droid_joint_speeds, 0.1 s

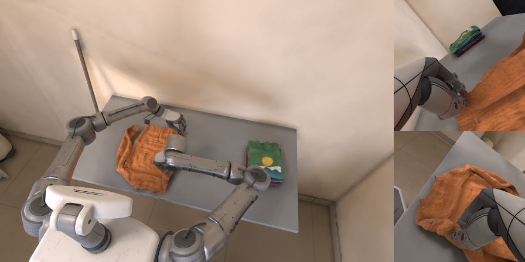R joints 63 44 -61 132 74 -79 14, 468 -34 70, -4 -25 -97, 13 96 -26, 0, tips 18 46 132, 18 62 136, 6 57 134, -11 54 131. L joints 75 33 -68 68 124 -50 -57, 732 -22 56, 2 -30 -96, -4 95 -30, 0, tips 18 -48 132, 27 -62 136, 6 -62 136, -11 -55 131. Torso joints 697. Base. Camera -50 -287 1104, 60 13 -79, 22 -97 1

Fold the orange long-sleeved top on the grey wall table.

[0.24, -0.26, -0.17, -0.18, 0.06, -0.26, 0.08, 1.00, 0.000, 0.000, 0.000, 0.000, 0.000, 0.000, 0.000, 0.000, 0.000, 0.000, 0.000, 0.000, -0.18, 0.07, 0.20, -0.07, 0.30, -0.04, -0.40, 1.00, 0.000, 0.000, 0.000, 0.000, 0.000, 0.000, 0.000, 0.000, 0.000, 0.000, 0.000, 0.000, -0.003, 0.000, 0.000, 0.00]
